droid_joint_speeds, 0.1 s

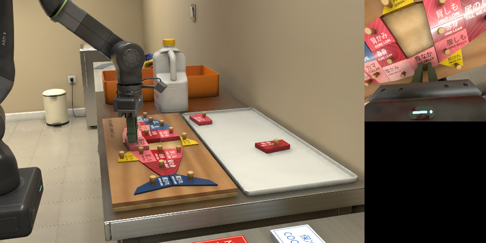R joints -11 24 105 0 51 28, 442 10 53, 0 0 -100, -29 -96 0, 12. Torso joints 450. Base. Camera 372 -1033 417, 19 94 -30, 98 -20 -2

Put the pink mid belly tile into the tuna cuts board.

[-0.02, 0.04, 0.04, 0.00, -0.08, 0.02, 1.00, 0.000, 0.000, 0.000, 0.00]
